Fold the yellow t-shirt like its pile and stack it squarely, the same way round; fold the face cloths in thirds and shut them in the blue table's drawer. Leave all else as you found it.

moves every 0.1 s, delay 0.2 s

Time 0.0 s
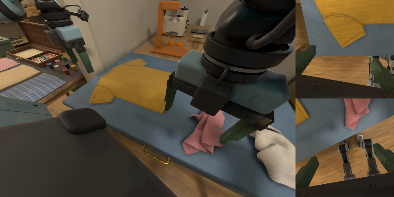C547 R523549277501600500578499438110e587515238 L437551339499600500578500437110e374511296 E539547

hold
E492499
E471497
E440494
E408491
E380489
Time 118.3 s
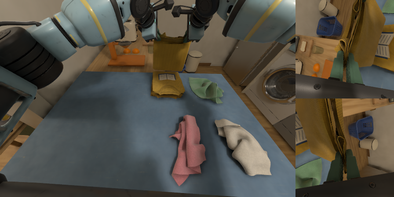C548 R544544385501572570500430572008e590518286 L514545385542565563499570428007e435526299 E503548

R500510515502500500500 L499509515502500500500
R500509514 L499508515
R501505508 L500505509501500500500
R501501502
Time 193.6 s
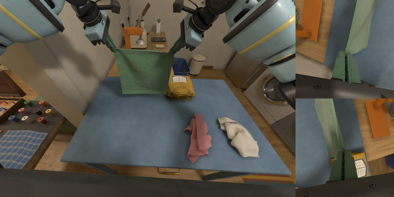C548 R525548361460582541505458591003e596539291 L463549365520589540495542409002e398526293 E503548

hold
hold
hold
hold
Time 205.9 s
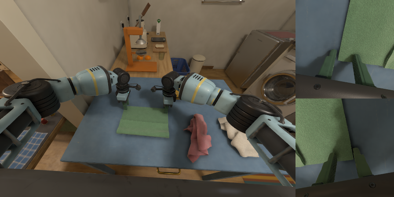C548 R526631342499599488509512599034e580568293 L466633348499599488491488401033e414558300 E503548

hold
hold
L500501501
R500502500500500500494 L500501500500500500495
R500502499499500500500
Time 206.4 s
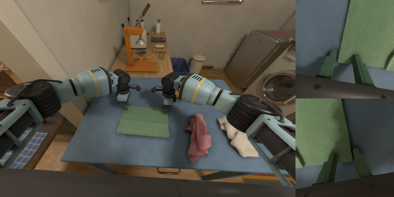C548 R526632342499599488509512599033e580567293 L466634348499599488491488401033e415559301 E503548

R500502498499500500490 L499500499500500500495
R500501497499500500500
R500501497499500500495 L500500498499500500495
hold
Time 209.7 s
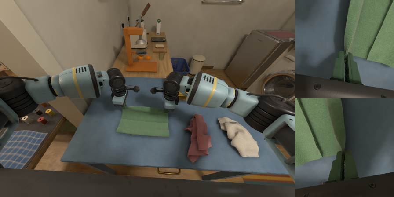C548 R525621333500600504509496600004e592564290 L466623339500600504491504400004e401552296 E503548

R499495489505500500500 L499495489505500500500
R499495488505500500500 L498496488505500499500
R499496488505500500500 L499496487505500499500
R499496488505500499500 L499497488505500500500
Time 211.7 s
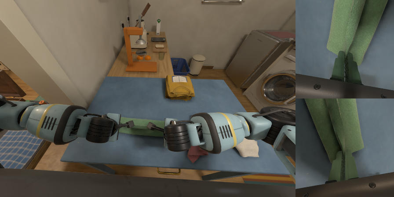C548 R523625306503586551508449586004e599571285 L463627312503586552492552415004e387559287 E503548

hold
R500500500498500500510 L500500500497500500510
R500499499496500500509 L500499499495500500509
R500499499494500500500 L500499499494500500500
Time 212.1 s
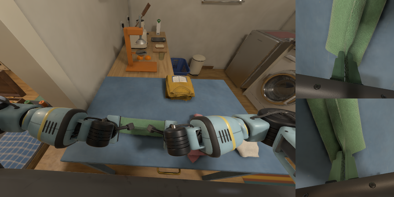C548 R523626306503585552508448585004e598572284 L463627312503585553492553416004e387560287 E503548

R500499499494500501507 L500500499494500500507
R500499500494500501500 L500499500494500500500
R500499499493500500500 L500499499493500501500
R499500495491500501500e501494502 L500500494491500501500
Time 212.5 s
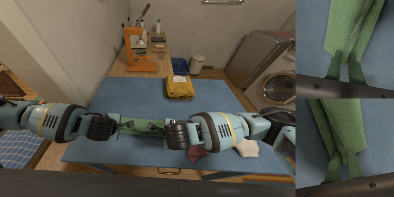C548 R523626305503589545509454589020e599571284 L463627312503589546492546411020e387558287 E503548

R499501491488500501504e501495501 L500500490488500500504
R499501489486500501500 L499500489486500500500
R499501488487500501500 L499501489487500501500
R500501487489499501500 L499501488489500501500
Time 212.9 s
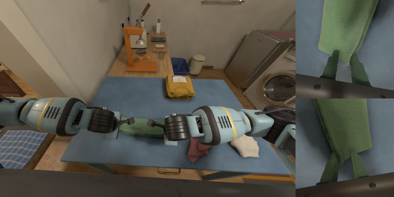C548 R523626303502595533509467594024e600569285 L463627309502594533491533406024e387556287 E503548

R500500487492500500500 L500500487492500500500
R499500487493500500500 L500500486493500500500
R499500487493500501504 L499500486493500500504
R499500487493500501500 L499500487493500501500
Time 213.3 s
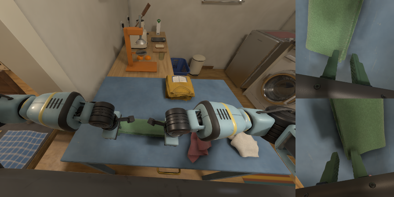C548 R523626298501599516509484598024e600570285 L463627304501599517491517402024e387555288 E503548

R500498487494500500504 L499498487493500501505e500496501
R503488491495500500500 L497488492495500500500e496490499
R505477496497500500504 L493477497497500500504e492485496
R507472499498500500500 L492472499498500500500
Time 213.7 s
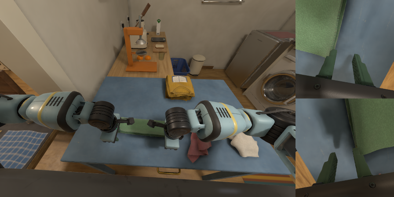C548 R522626292500600506509494599032e600570284 L462627298500600506491506401032e387555288 E503548

R507471500498500500504 L493471499498500500504
R507472499497500500500 L493472499497500500500
R507474499497500500500 L493474500
R505484500 L496484500
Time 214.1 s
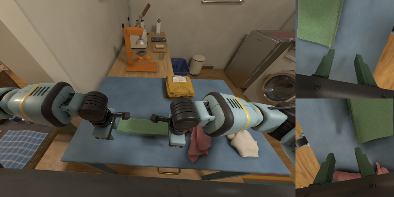C548 R525614291500600502509498600040e603565285 L459616298500600502491502400040e383548286 E503548

hold
R500500500 L500500500499500500500
hold
hold
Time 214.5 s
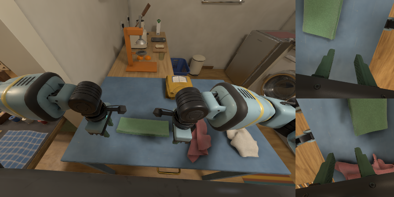C548 R527607291500600500509500600040e604561285 L457608298500600501491501400040e381545284 E503548

B499500500
B492497500
B480493499
B466489499
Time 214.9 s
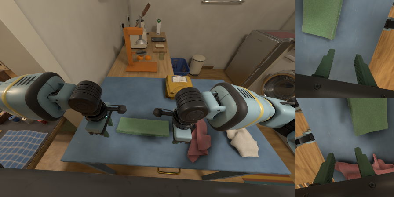C548 R527607291500600500509500600040e604561285 L457608297500600500491500400040e381545284 E503548

B455486499
B448484499
B445483498
B447484498
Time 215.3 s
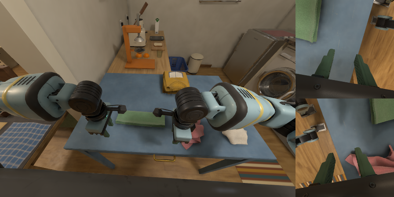C548 R527607291500600500509500600040e603561288 L457608298500600500491500400040e380545287 E503548

B454485499
B464488500
B476492500
B490497499
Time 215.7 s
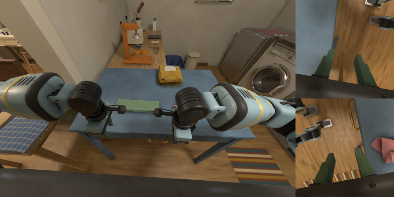C548 R527607291500600500509500600040e604561288 L457608298500600500491500400040e380545287 E503548

hold
hold
hold
hold
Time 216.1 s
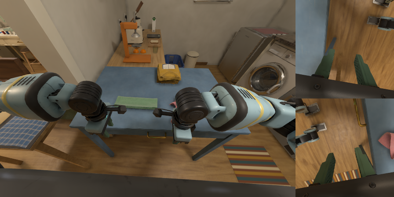C548 R527607291500600500509500600040e604561284 L457608298500600500491500400040e381545284 E503548

hold
hold
hold
B497500500
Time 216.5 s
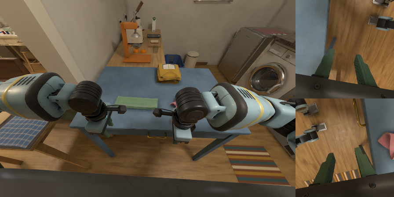C548 R527607291500600500509500600040e604561285 L457608298500600500491500400040e381545284 E503548

B487500500
B472500501
B458500501
B448500501
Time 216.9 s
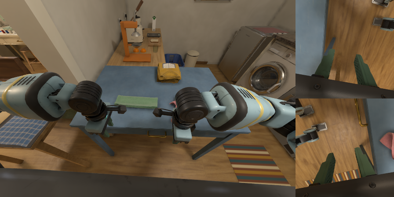C548 R527607290500600499509501600040e604561285 L457609297500600499491499400040e381544284 E503548

B443500501
B444500501
B450500501
B461500501
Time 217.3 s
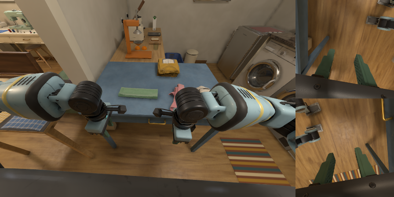C548 R527607291500600500509500600040e604561288 L457608298500600500491500400040e381545288 E503548

B474500501
B489500500
hold
hold
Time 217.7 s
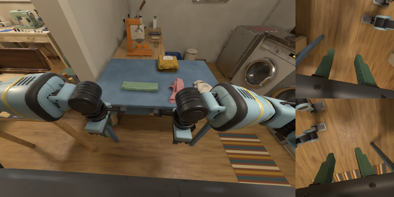C548 R527607291500600500509500600040e604561287 L457608298500600500491500400040e381545286 E503548

hold
hold
hold
hold
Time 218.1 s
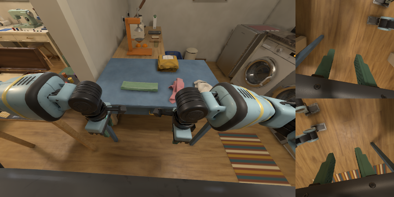C548 R527607291500600500509500600040e604561285 L457608298500600500491500400040e381545284 E503548

hold
hold
hold
R497508512506500499500
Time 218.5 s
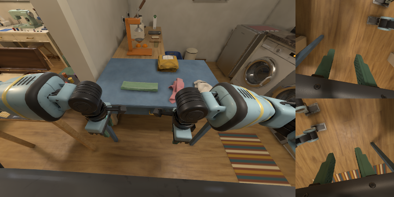C548 R527607291500600500509500600040e604561285 L457608298500600500491500400040e381545284 E503548

R494516525513499499500
R493518529515499499500
R493518529515499499500
R493518529516499499500
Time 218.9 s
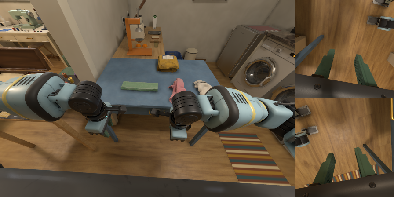C548 R525612298501599512508488599040e603562285 L457608298500600500491500400040e381545284 E503548

R493517529516499499500
R493517529516499499500
R493517529516499499500
R493517529516500499500e490507503
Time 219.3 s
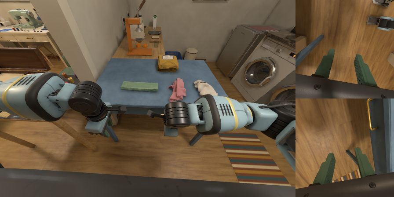C548 R522619311502594535506465594040e599566286 L457608298500600500491500400040e381545284 E503548

R493516529515500499500
R493516529515499499500
R493516528515499499500
R495518522512499499500
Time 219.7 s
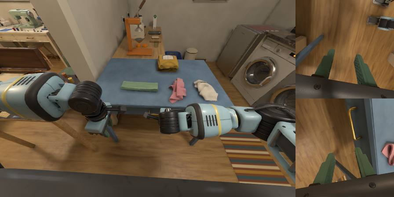C548 R519626323503583555505445583040e595569287 L457608297500600500491500400040e381545284 E503548

R497519517509499499497
R498520515508500500500
R498520514507500500500
R498520514507500500500
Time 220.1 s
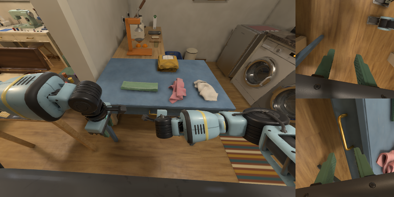C548 R517634333504573568503432573037e590575287 L457608297500600500491500400040e381545284 E503548

R499520514507500500500e490509498
R499520514507500499500
R498518513507500499500
R499512507
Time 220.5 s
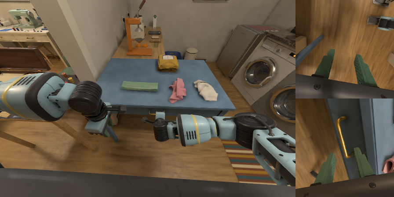C548 R516644339504565576503424565037e586580286 L457608298500600500491500400040e381545284 E503548

hold
hold
hold
R500504504500500500494
R500508508500500500489
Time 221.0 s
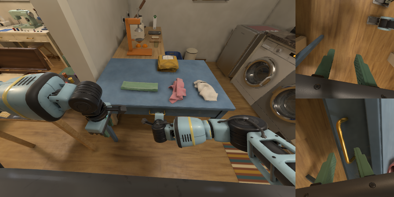C548 R516648342505562579503421562037e583583285 L457609298500600500491500400040e381545284 E503548

R501509509
R501508509
R500507508
R500506508
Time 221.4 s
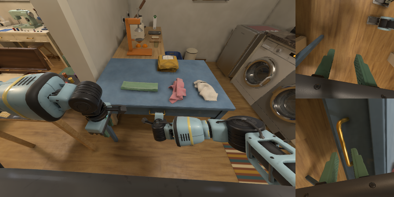C548 R516650345505562579503421562026e582584285 L457609298500600500491500400040e381545284 E503548

R501506508
R501506507
R501506507
R500506507
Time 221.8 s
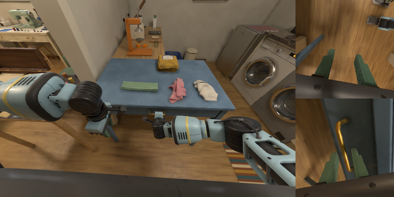C548 R516653348505562579503421562026e580585285 L457609298500600500491500400040e381545284 E503548

hold
R500501501
hold
R500500500500500500474
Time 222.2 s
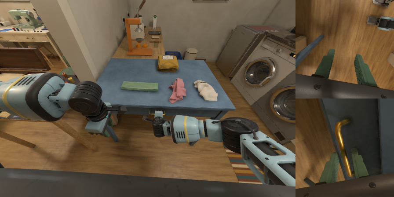C548 R516656351505562579503421562026e579586285 L457609298500600500491500400040e381545284 E503548

hold
hold
hold
hold
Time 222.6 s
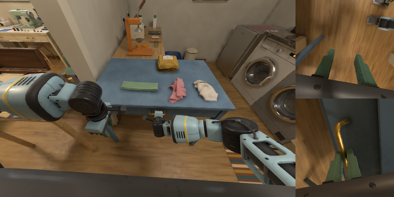C548 R516655351505561579503421561010e579586285 L457609298500600500491500400040e381545284 E503548

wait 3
R500501498
R500501496
R499501494
R499501492
R499501490
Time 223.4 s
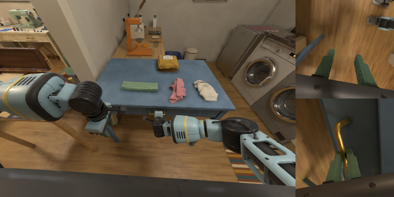C548 R516655351504561579502421561010e579586285 L457609298500600500491500400040e381545284 E503548

R499501489
R499500486e504500500
R499500482e504500499
R498500481e504502498
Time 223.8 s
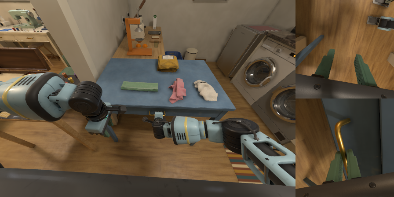C548 R516655349504561579502421561010e579586284 L457609298500600500491500400040e381545284 E503548

R498500481e504502497
R498500481e504503497
R498500481e504503497
R498500481e504503497
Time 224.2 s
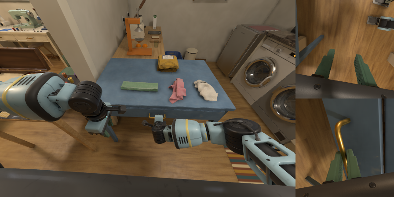C548 R516655344504561579502421561010e581586284 L457608297500600500491500400040e381545284 E503548

R498500482
R498500487
hold
hold
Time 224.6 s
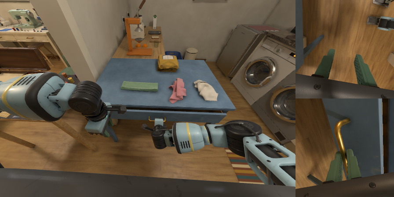C548 R515655337504561579502421561010e582588283 L457608297500600500491500400040e381545284 E503548

R498500486
R498500477
R497500473
R497500474
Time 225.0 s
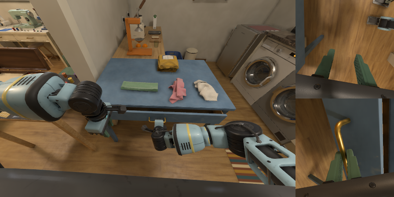C548 R515655335505561579502421561010e582588282 L457608297500600500491500400040e381545283 E503548

R497500475e502504497
R497500474e501504497
R497500474e501505496
R497500474499500501500
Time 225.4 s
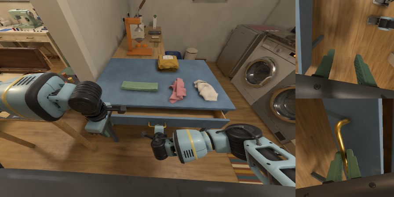C548 R515655326505561579502421561010e583590280 L457608297500600500491500400040e381545284 E503548

R497500474
R497500474
R497500474
R497500474
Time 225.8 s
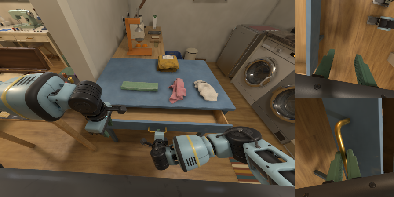C548 R515655317505561579502421561010e584592279 L457608297500600500491500400040e381545284 E503548

R497500474e498506496
R497500473e497506496
R496500473e497507494
R496500474e497508494
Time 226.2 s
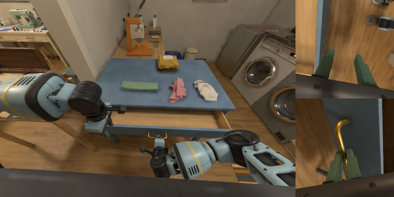C548 R514655308505561579503421561010e584595277 L457608297500600500491500400040e381545284 E503548

R496500474e497508494
R496500474
R497500478
R497500483
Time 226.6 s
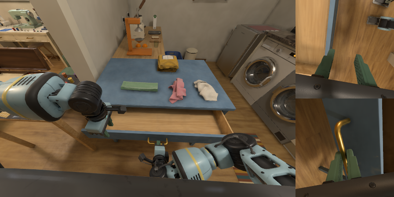C548 R514655299505561579503421561010e583597275 L457608297500600500491500400040e381545284 E503548

R497500485
R497500486
R497500488
hold
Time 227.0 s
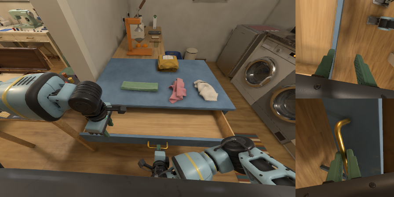C548 R514655294505561579503421561010e582600273 L457608297500600500491500400040e381545284 E503548

hold
hold
R497500495499500501510
R498500497499500501518
R499500499
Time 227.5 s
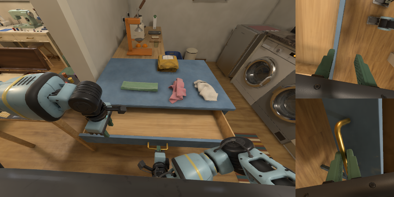C548 R514655293505561579503421561010e582600272 L457608297500600500491500400040e381545284 E503548

R501499502
R500495496
R499490489
R499488485
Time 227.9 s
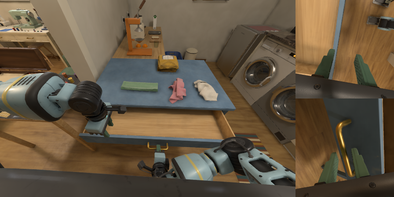C548 R513655293504561579503421561028e582600272 L457608298500600500491500400040e381545284 E503548

R500487485499500500505e498499501
R502482490494500500500e504493506
R504476497488500501500
R505474499485500501500
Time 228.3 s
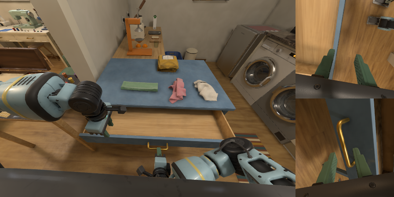C548 R513649287504563577503422563033e582601272 L457608298500600500491500400040e381545284 E503548

R505473499484500501505
R505473499484500501500
R505473499485500501500
R505473498485501501500
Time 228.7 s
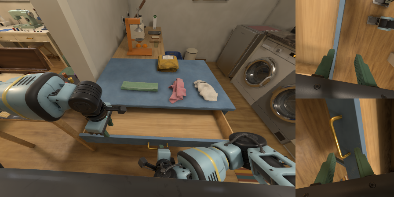C548 R515637286503579561504439579038e587595275 L457608298500600500491500400040e381545284 E503548

R505473500485500500503e507479513
R507478507487494498500e512466518
R509482514490488498500e518461515
R510484516491486498500e521466509
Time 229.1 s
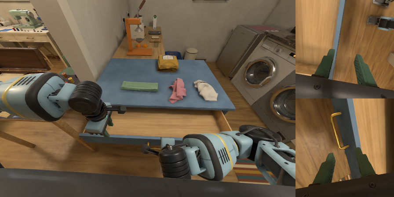C548 R518626286502591542503458591041e591589279 L457608298500600500491500400040e381545284 E503548

R510483516491485497500
R510483517490485497500
R510483517490485497503
R510483516491486497500
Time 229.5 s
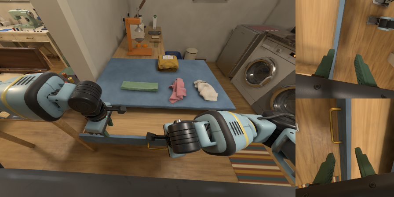C548 R522618292498596529481472594041e599573283 L457608297500600500491500400040e381545284 E503548

R510483516491486498500
R511483516491485498500
R511483517491485497500
R511483517491485497500
